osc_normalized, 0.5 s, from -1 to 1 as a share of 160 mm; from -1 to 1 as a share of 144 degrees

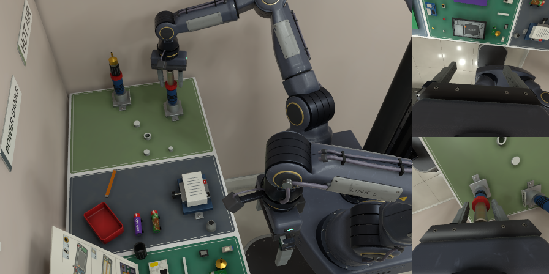R 427 -490 130, 0 0 -100, 96 -29 0, 52. L 332 216 335, 0 0 -100, 0 -100 0, 110. Base. Camera 538 574 1059, -14 -65 -75, -98 21 0

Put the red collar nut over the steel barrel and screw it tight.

[0.003, -0.003, -0.001, 0.000, 0.000, 0.447, 0.05, 0.000, 0.000, 0.000, 0.000, 0.000, 0.000, -1.00, 0.000, 0.000, 0.000]
